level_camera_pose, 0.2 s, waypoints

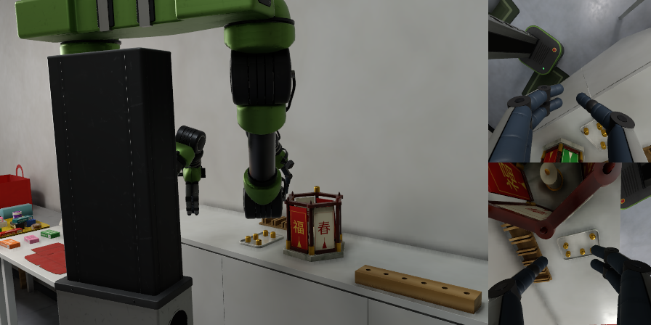R 100 325 1551, 0 99 12, -77 7 -63, 64, tips 0 -42 146, 12 40 147, -12 39 147. L -176 349 1443, -2 100 -9, -7 9 99, 19, tips 0 19 145, 12 -18 147, -12 -18 146. Base. Camera 509, 0 14 99, 100 3 0
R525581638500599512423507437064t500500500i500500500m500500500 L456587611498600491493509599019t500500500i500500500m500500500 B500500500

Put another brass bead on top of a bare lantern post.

R514597635503600502432504427043t500512500i500488500m500488500 Li500500499
